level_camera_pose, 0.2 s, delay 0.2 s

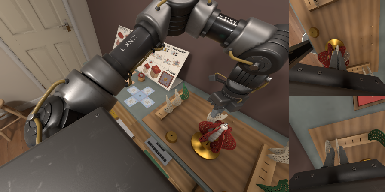R 591 441 126, 0 100 0, -75 0 -66, 16. L 295 387 264, 0 100 1, 98 0 19, 1. Base. Camera 594, 0 72 69, 100 0 0
R648610281500600500425500434016 L574597316500600501598500519001 B500500500

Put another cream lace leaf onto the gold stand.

R648610282 L574598315500600500598500520000
